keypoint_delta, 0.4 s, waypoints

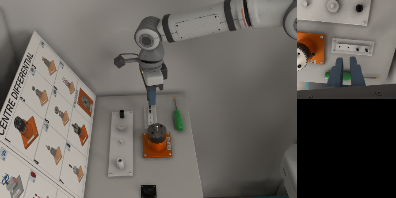R -5 703 814, 0 100 -1, -21 1 98, 12. Base. Camera 794, -1 65 76, 100 2 0

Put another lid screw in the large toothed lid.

R490547523500500503498499503
